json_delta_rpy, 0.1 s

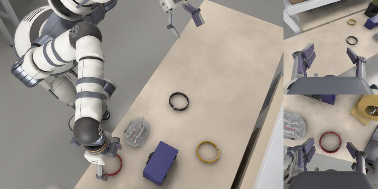R 461 -331 800, 13 5 -99, 26 -96 -1, 94. L 470 192 931, 75 -31 -58, -43 -90 -7, 94. Camera 671 -500 1616, -26 46 -85, 86 50 1

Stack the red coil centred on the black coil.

{"left": {"position": {"x": 0.2, "y": 0.4, "z": -0.6}}}
